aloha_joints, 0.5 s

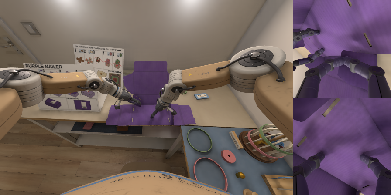R joints 96 4 -124 82 -46 1 35, 445 -69 819, 16 17 -97, -71 70 0, 71, tips 0 -44 147, 0 44 147. L joints 85 22 -113 72 -26 22 32, 486 55 857, 8 -67 -74, 50 67 -55, 0, tips 0 9 141, 0 -3 140. Torso joints 498. Base. Head 0 49. Camera 98 1 1364, 66 0 -75, 0 -100 0
[1.490, 0.384, -1.968, 1.261, -0.460, 0.389, 0.555, 0.00, 0.000, 0.009, 0.141, 0.000, -0.003, 0.140, 1.671, 0.067, -2.159, 1.429, -0.804, 0.024, 0.607, 0.56, 0.000, -0.044, 0.147, 0.000, 0.044, 0.147, 0.498, 0.000, 0.000, 0.000, 0.000, 0.851]

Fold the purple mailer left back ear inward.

[1.476, 0.329, -1.933, 1.181, -0.522, 0.391, 0.684, 0.12, 0.000, 0.017, 0.147, 0.000, -0.015, 0.147, 1.648, 0.055, -2.172, 1.411, -0.797, 0.013, 0.603, 0.62, 0.000, -0.048, 0.147, 0.000, 0.047, 0.148, 0.497, 0.000, 0.000, 0.000, 0.001, 0.850]
